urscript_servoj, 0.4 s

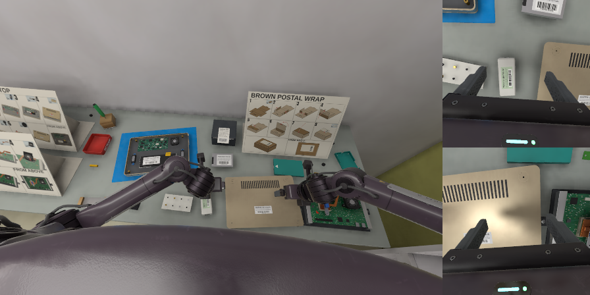R joints 35 65 -78 110 -40 -34 -74, 373 -243 99, 24 10 -97, 13 -99 -7, 100. L joints 12 30 -49 109 -61 -72 -58, 363 78 122, 28 -1 -96, 12 -99 5, 100. Torso joints 917. Base. Camera 122 4 813, 52 5 -85, 9 -100 0
servoj([0.6100, 1.1410, -1.3616, 1.9231, -0.6972, -0.5887, -1.2858]) # right
rq_move(23) # right
servoj([0.2029, 0.5292, -0.8552, 1.8948, -1.0710, -1.2547, -1.0210]) # left
rq_move(23) # left
set_torso([0.917])
set_base([0.000, 0.000, 0.0000])

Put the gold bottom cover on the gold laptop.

servoj([0.6019, 1.1551, -1.3668, 1.9275, -0.6780, -0.5766, -1.3019]) # right
servoj([0.2697, 0.3178, -1.0144, 1.7440, -0.9844, -1.3456, -0.9883]) # left
set_base([0.000, 0.000, -0.0005])
